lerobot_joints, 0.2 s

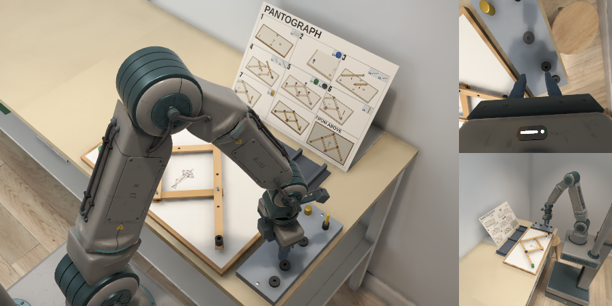R joints 10 21 -14 131 11 29 -10, 400 -142 878, 0 1 -100, -40 -92 -1, 39. Torso joints 497. Camera -96 -452 1853, 49 44 -76, 65 -76 -2
{"j1.pos": 10.3, "j2.pos": 21.0, "j3.pos": -14.2, "j4.pos": 131.0, "j5.pos": 11.2, "j6.pos": 29.3, "j7.pos": -9.7, "grip.pos": 36, "t1.pos": 497.2}

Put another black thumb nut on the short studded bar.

{"j1.pos": 15.0, "j2.pos": 23.0, "j3.pos": -12.8, "j4.pos": 130.0, "j5.pos": 10.1, "j6.pos": 27.8, "j7.pos": -18.0, "grip.pos": 36, "t1.pos": 497.2}
